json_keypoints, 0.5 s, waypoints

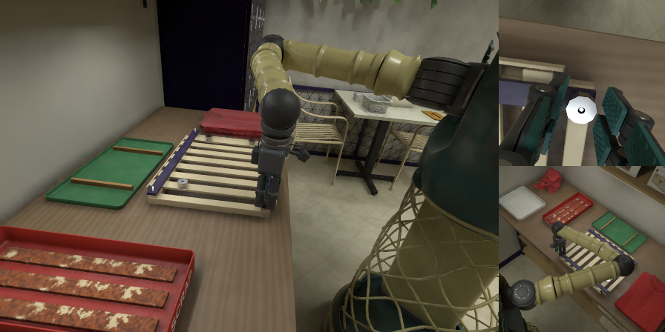R 538 -387 64, 0 -1 -100, 84 54 0, 36. Base. Camera 971 -38 457, -62 -61 -49, -73 68 8
{"arm": {"points": [537.8, -385.9, 183.7, 514.5, -401.8, 63.8, 561.2, -371.5, 63.6]}, "base": [0.0, 0.0, 0.000]}

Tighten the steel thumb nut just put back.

{"arm": {"points": [538.0, -386.4, 184.2, 520.7, -395.4, 64.2, 555.3, -378.3, 64.1]}, "base": [-0.1, 0.0, 0.000]}
